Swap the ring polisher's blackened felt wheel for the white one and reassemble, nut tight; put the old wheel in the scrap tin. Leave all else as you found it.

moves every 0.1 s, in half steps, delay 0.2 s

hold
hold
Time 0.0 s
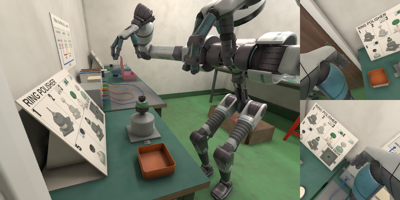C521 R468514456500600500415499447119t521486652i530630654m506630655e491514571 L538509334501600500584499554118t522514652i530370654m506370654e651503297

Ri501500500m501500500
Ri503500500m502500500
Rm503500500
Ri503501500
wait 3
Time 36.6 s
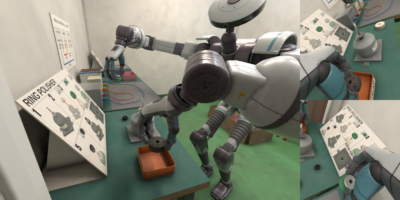C521 R452540444500600500447500415043t521524653i534588655m509588654e496497576 L508570335500600501580501440047t522477653i530409655m506409655e636534299

hold
L503520500
L503538500
L503550500
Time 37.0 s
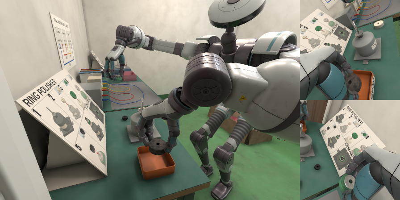C521 R452540445500600500447500415043t521524653i534588655m509588654e496497576 L508570335500600500580500440047t522477653i530409655m506409655e636534299

L501544499
L501542499
L500536500
L500530500e503504500
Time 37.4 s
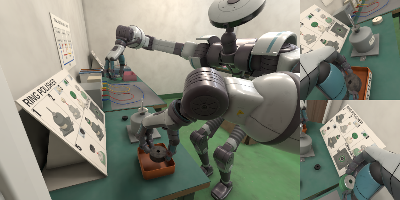C521 R452541444500600500447500415043t521524653i534588655m509588654e496497576 L509578335500600500580500440047t522477653i530409655m506409655e637538299

L500522500
L500510500
hold
L500500500
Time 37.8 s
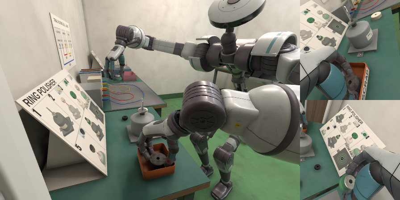C521 R452541444500600500447500415043t521524653i534588655m509588654e496497576 L509585335500600500580500440047t522477653i530409655m506409655e637539300

hold
hold
Lt501493499i499505499m500503499
Lt499500500i500501500m500501500
Lt500501500i500499500m500499500
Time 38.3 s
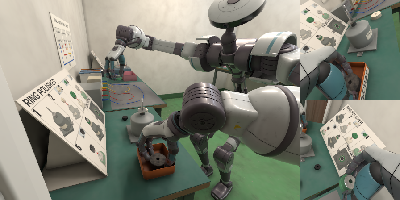C521 R452540444500600500447500415043t521524653i534588655m509588654e496497576 L509585335500600500580500440047t522477653i530409655m506409655e637539300

hold
Lt501500500i500499500m500498500
Lt500501500i500499500m500498500
Lt500504500i500495500m500496500
Lt500504500
Lt500502500i500497500m500497500
Lm500497500
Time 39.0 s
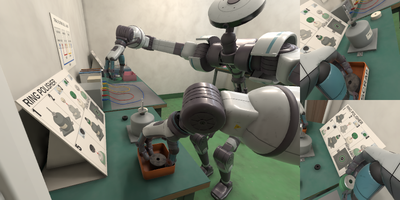C521 R452540444500600500447500415043t521524653i534588655m509588654e496497576 L509585335500600500580500440055t522481653i530404655m506406655e638539300

L500490500t500502500m500497500
L500474500m500497500
Rt503516497 L500458500
L500452500t500499500m500498500
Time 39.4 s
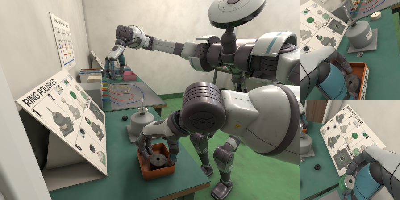C521 R452541444500600500447500415043t521524653i534588655m509588654e496497576 L509584335500600500580500440058t522482653i530403655m506404654e638539300

L500448506m500499500
L496442517m500501500
L492432536499498499500t500499500m500501500e479472497
L488424559499494499500e469466498
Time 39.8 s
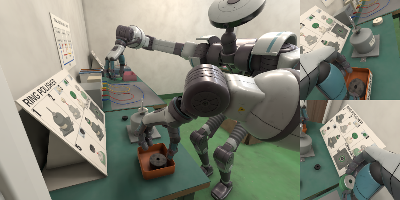C521 R452540444500600500447500415043t522524653i534588655m509588654e496497576 L508572336500600500580500440059t522482653i530403655m506402655e636536299

L484418576500494500500e460466501
L484418584500494500500e456468502
L484416581500494500500
L484416581500494500500
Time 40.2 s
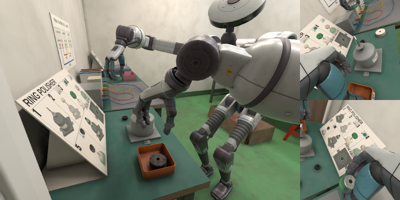C521 R452540445500600500447500415043t522524653i534588655m509588654e496497576 L506556350500600500582500443058t522482653i530403655m506403655e629529299

L484422584503494500500
L482430591501494501500e438464512
Rt501515497 L480444598500494500500e435464515
L480460607500492500500e429468520
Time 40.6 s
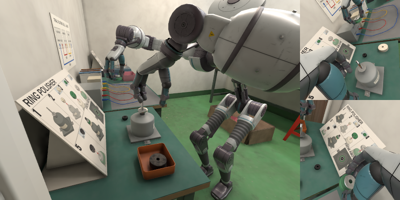C521 R452540444500600500447500415043t522524653i534588655m509588654e496497576 L502541367500600500585500447058t522482653i530403655m506403655e617522301

L478484611500492500500e424480525
L477508612500492500500e423492528
L478532608500492500500e428504530
L480550601501492501500e437516529
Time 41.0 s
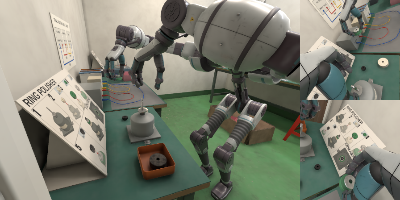C521 R452541445500600500447500415043t522524653i534588655m509588654e496497576 L498537388501600499588499452058t522482653i530403655m506403655e602517306

L485570591501494501500e446528530
L485578583501494501500e450536528
L484584578501494501500e452542530
L484588578501494501500e450546534
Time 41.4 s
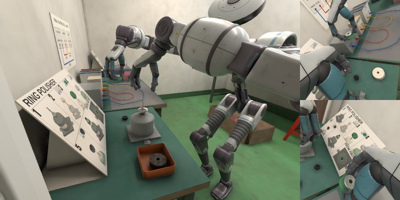C521 R452540444500600500447500415043t522524653i534588655m509588654e496497576 L494549407501600500590499457058t522482653i530403655m506403655e590522312

L483584577501494501500e451544536
L486586577
L488578570500496500500
L490564557500496500500
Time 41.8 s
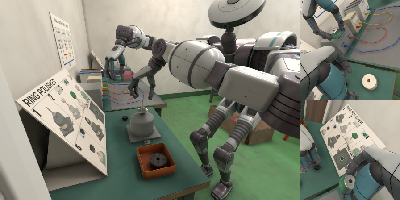C521 R452541444500600500447500415043t522524653i534588655m509588654e496497576 L491566423501600500592500460058t522482653i530403655m506403655e580531319

L491542538
hold
L501504504
hold
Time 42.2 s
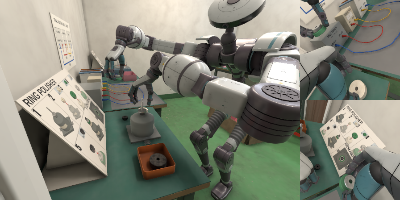C521 R452541444500600500447500415043t522524653i534588655m509588654e496497576 L489576431501600500593499462058t522482653i530403655m506403655e574537325

hold
L503512495t500502500i500498500m500498500
L509522492t500504500i500496500m500496500
L509530492
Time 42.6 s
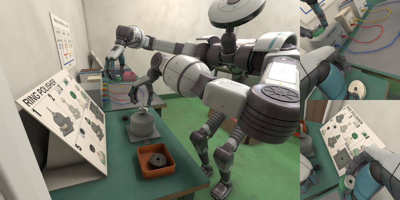C521 R452540444500600500447500415043t522524653i534588655m509588654e496497576 L490576431501600500593500462059t522482653i530402655m506402655e574537324

L504526496t500502500
L500526500e504510499
L500526500e504508499
L500526500
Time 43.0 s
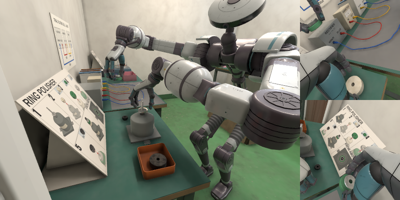C521 R452540444500600500447500415043t522524653i534588655m509588654e496497576 L491582430501600500592500462065t522485653i530399655m506399654e577541323

L500522500
L500514500
hold
hold
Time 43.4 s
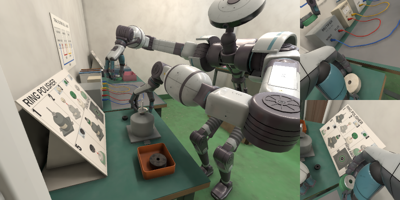C521 R452540444500600500447500415043t522524653i534588655m509588654e496497576 L491586430501600500593499462065t522485653i530399655m506399654e577543324

hold
Lt500496500i499504500m500504500
Lt500494500i499505500m500505500
Li500505500m500505500
Lt500496500i500505500m500505500
Lt500496500i500505500m500505500
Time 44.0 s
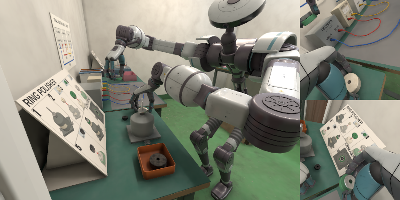C521 R452540444500600500447500415043t522524653i534588655m509588654e496497576 L491586430501600500593500462057t522481653i530403655m506403655e577543324

Li500505500m500505500
Lt500501500i501500500m500505500
Lt500499500i500501500m500501500
Lt500493499i500504499
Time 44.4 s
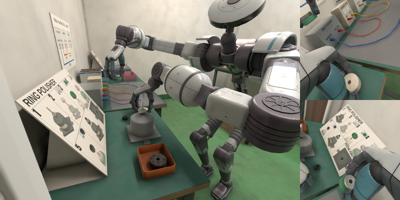C521 R452540444500600500447500415043t522524653i534588655m509588654e496497576 L491586430501600500593500462051t522480653i530407655m506409655e577543324

Lt501487498i499508499m500502499
Lt501485498i500509499m500504499
hold
L500486500t501485498i500511499m500506499
L500462500i500511498
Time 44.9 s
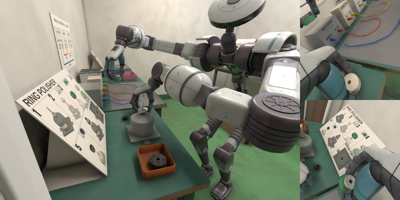C521 R452540444500600500447500415043t522524653i534588655m509588654e496497576 L491586430501600500593500462048t522477653i530408655m506409655e577543324

L500436494499498501500
L501420483499496501500e498452491
L503416465500494500500e511444479
L503414444500492500500e527444468
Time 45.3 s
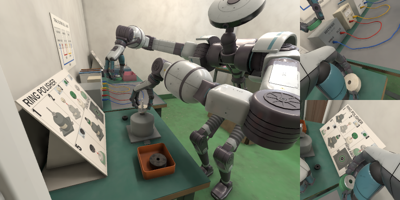C521 R452541444500600500447500415043t522524653i534588655m509588654e496497576 L491579430500600500593500462047t522477653i530409655m506409655e576539323

L504420429501488499500e537452464
L503420425500488500500
L503422425500488500500
L504420424499488499500
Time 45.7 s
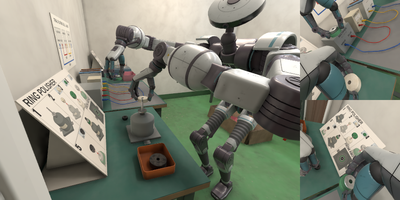C521 R452540444500600500447500415043t522524653i534588655m509588654e496497576 L491561418500600500595500469047t522477653i530409655m506410655e583527316

L503422422500486497500
L503426419499486499500e541456474
L502444412500486500500e548466473
L504468405500484500500e555480472
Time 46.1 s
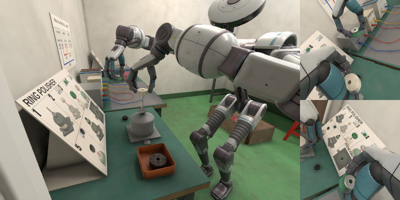C521 R452540444500600500447500415043t522524653i534588655m509588654e496497577 L492545403500600500597500478047t522477653i530409655m506410655e591519311

L505496410500486500500
L503512425500488500500
L500518452499492499500
L500512479
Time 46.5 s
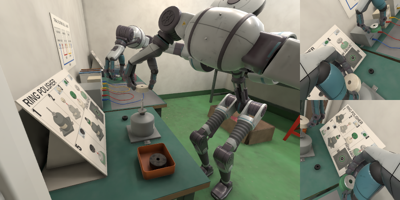C521 R452540444500600500447500415043t522524653i534588655m509588654e496497576 L493539387500600501599500486047t522477653i530409655m506410655e599517307

hold
hold
hold
L501508501
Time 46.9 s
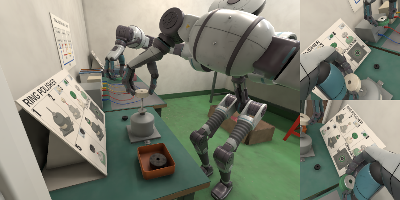C521 R452541445500600500447500415043t522524653i534588655m509588654e496497576 L493542380500600500599500490047t522477653i530409655m506410655e603518305

L501518501
L501522501
L500520500
L500524500
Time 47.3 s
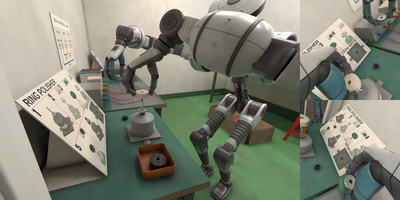C521 R452540444500600500447500415043t522524653i534588655m509588654e496497576 L493544381500600500599500490047t522477653i530409655m506410655e603520305

L500530500
L500534500
L499534499e509512498
L500536500
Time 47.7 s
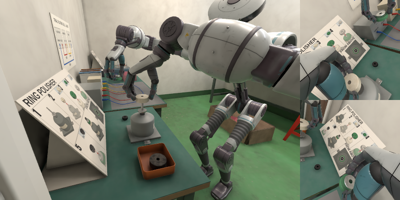C521 R452540444500600500447500415043t522524653i534588655m509588654e496497576 L493549381501600500599499490047t522477653i530409655m506410655e604523305

L500534500
L500530500
L499520499
L500512500
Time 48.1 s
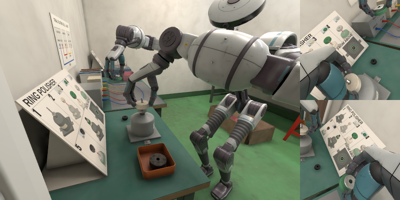C521 R452540444500600500447500415043t522524653i534588655m509588654e496497576 L493556381501600500599499490047t522477653i530409655m506410655e605526305

hold
hold
hold
Lt500492499i499505499m500502499
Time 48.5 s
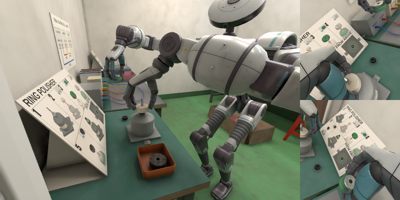C521 R452540444500600500447500415043t522524653i534588655m509588654e496497576 L493558381500600500599500490049t522478653i530408655m506409655e605526305

Lt500499500i500500501m500501500
Lt500501500i500499500m500499500
hold
Lt500501500i500499500m500499500
Lt500501500i500499500m500499500
Lt500505500i500495500m500494500
Lt500506500i500494500m500492500
Lt500504500
Lt500501500
hold
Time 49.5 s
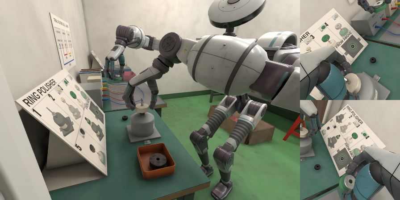C521 R452540444500600500447500415043t522524653i534588655m509588654e496497576 L493558380500600500599500490061t521484653i530402655m506402655e605527305

hold
R508500488500498500500 L501486499
R520500466500494500500 L501462499
R537500440500490500500 L500438500
R551500419500488500500e469474444 L500424500e490456501
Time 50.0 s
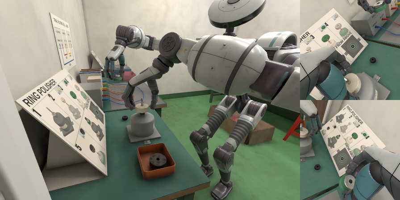C521 R453541443500600500448500415043t522524653i534588655m509588654e495497575 L493557380500600500599500490063t521484653i530401655m506400655e605525305

R559500410500486500500e465470434 L509426484
R561498406500486500500e464470427 L522440453
R561500406500486500500e465474422 L535462423
R559500404500486500500e468472422 L544478405
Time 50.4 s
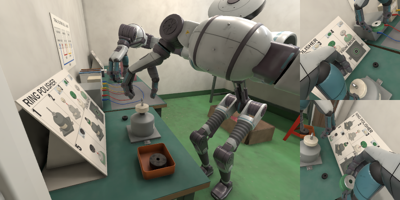C521 R463541427500600500456500410043t522524653i534588655m509588654e488491562 L494542379500600500599500490063t521484653i530400655m506400655e606518304

R558500408497488500500e472474418 L547486399
R556502412499490499500 L547490399
R554500417 L547488399
R551502419 L547488399e589500485
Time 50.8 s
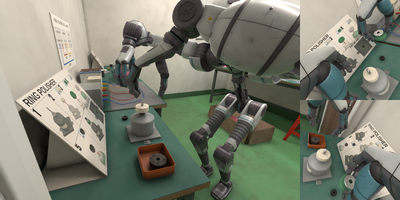C521 R473541410500600500463500407043t522524653i534588655m509588654e483487549 L502538362500600500599500490063t521484653i530400655m506400655e619517300

R550502421499498501500 L548490398e584496489
R551502422 L548488398e577496493
R546500429 L542490409e564498496
R537502440 L532492425e550498499
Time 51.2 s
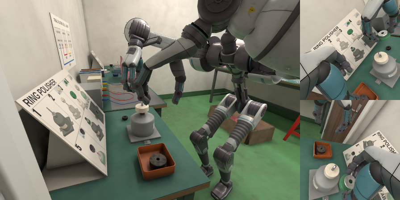C521 R485541392500600500466500406043t522524653i534588655m509588654e478482528 L512536340500600500599500490063t521484653i530400655m506400655e640517297

R525502459 L521496452
R512502481
Rt500515498 L502498496
L500498503499500501500
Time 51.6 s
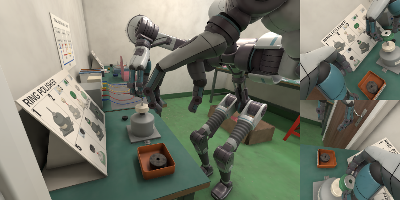C521 R492542381500600500466500406043t522524653i534588655m509588654e477480519 L518534327500600501599500490063t521484653i530400655m506400655e647517297

hold
hold
hold
hold
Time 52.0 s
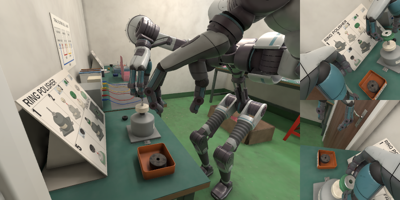C521 R492541381500600500466500406043t520524653i534588655m509588654e477480518 L518534326500600500599500490063t521484653i530400655m506400655e648517297

R499508499
R499518499t503515497
R499526499
R499526499
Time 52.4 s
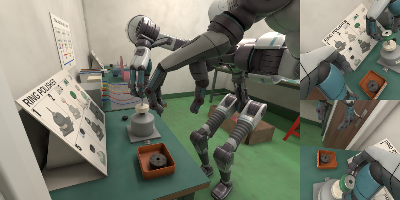C521 R492542381500600500466500406043t520524653i534588655m509588654e477481518 L518534326500600500599500490063t521484653i530400655m506400655e648517297

R500530500e497510497
R500536500e497508500
R500534500
R500526500
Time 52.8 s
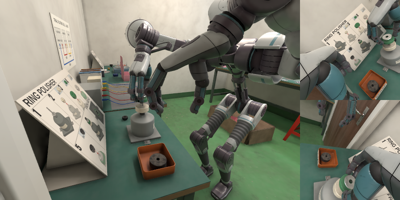C521 R492548380500600500466500406043t521524653i534588655m509588654e476483517 L518534326500600500599500490063t521484653i530400655m506400655e648517297

R500514500
hold
hold
Rt501511499i499493499m500495499
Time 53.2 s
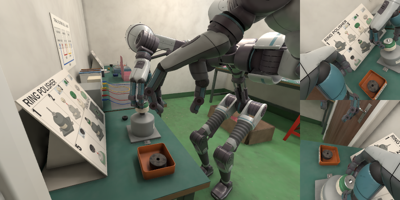C521 R492553380500600500466500406043t521524653i534588655m509588654e475485517 L518534326500600500599500490063t521484653i530400655m506400655e648517297

Rt500504500i500498500m500498500
Rt500499500i500501500m500501500
R500502500
Rt500499500i500501500m500501500
Ri500501500m500501500
Rt500497500i500503500m500503500
Rt500494500i500508500m500508500
Rt500495500m500506500
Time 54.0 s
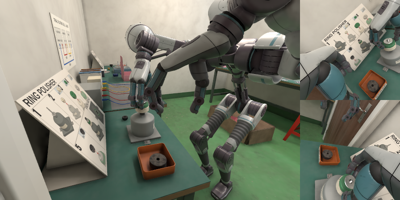C521 R492553380500600500466500406048t521522653i534590655m509590654e475485517 L518534326500600500599500490063t521484653i530400655m506400655e648517297

Rt500499500i499504500m500504500
R500496500t500502500
R500478500
R499454501
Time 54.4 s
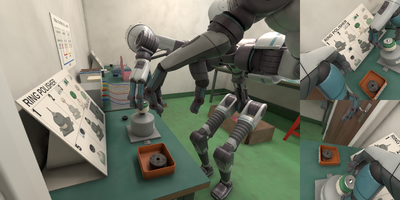C521 R492553380500600500466500406059t521517653i534597655m509596654e475485517 L518534326500600500599500490063t521484653i530400655m506400655e648517297

R494438508500502500500
R485438519500504500500e511470525
R464460543500508500500
R445484565500512500500
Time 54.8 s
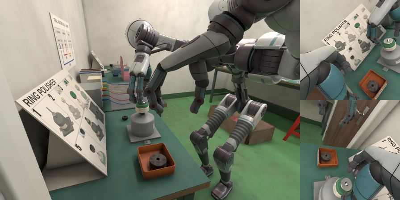C521 R491544381500600500466500406057t521519653i533597655m509597654e477481520 L518534326500600500599500490063t521484653i530400655m506400655e648517297

R432508580501514499500
R432516580501514499500e511524581
R441538569500514500500e510528569
R452560557500512500500e508530554
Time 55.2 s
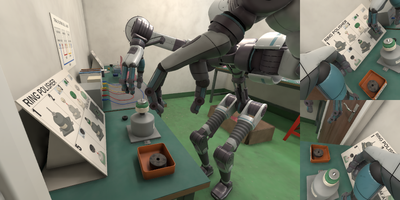C521 R480541394500600500458500409057t521519653i533597655m509597654e479484535 L518534326500600500599500490063t521484653i530400655m506400655e648517297

R465584542500508500500
R474596531501508501500
R482602524501506501500
R483598520500506500500e497540511
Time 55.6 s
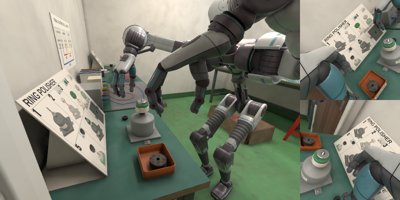C521 R472551404500600499452499412057t521519653i533597655m509597654e480489543 L519534326499600500599500490063t521484653i530400655m506400655e648517296

R486582518500506500500e498528510
R489560512
R495532507
hold
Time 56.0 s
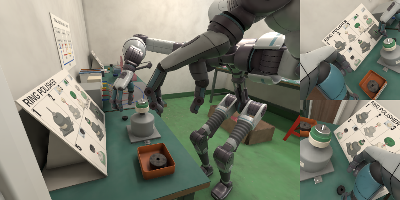C521 R468572409500600500448500415057t521519653i533597655m509597654e479498545 L518534326500600500599500490063t521484653i530400655m506400655e648517297

hold
hold
R499510499t500504500i500495500m500496500
R499520499t500505500i500494500m500495500
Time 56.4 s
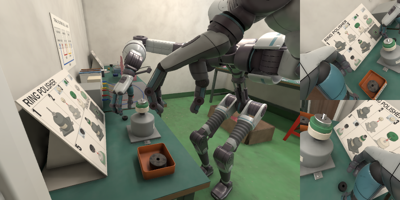C521 R467575410500600500448500415057t521519653i533597655m509597654e479499546 L518534326500600500599500490063t521484653i530400655m506400655e648517297

R499532499t500505500i500494500m500495500
R499534499t500504500i500496500m500495500
R500534500t500501500m500499500
R500530500t500505499i500496499m500497499
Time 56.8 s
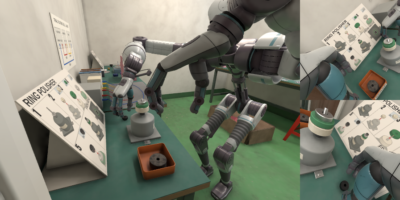C521 R467579409500600500448500415047t521524653i533591655m509592654e479501545 L518534326500600500599500490063t521484653i530400655m506400655e648517297

R500522500t500502500i500499500m500499500
R500514500t500503500i500498500m500498500
R499506501t500500501i500501500m500500501
hold
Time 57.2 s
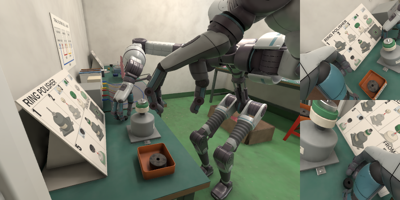C521 R467585409500600500448500415040t521527653i533588655m509589654e478504544 L518534326500600500599500490063t521484653i530400655m506400655e648517297

Rt500499500
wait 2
Rt500505500i500497500m500496500
Rt500506500i500495500m500494500
Rt500506500m500494500
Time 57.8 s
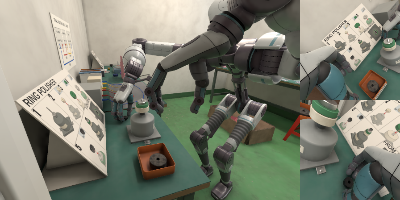C521 R467585410500600500448500415040t521528653i533588655m509588655e478504544 L518534326500600500599500490063t521484653i530400655m506400655e648517297

Rt500505500i500495500m500494500
Rt500504500i500495500m500494500
Rt500504500i500495500m500494500
Rt499500500i500495500m500494500
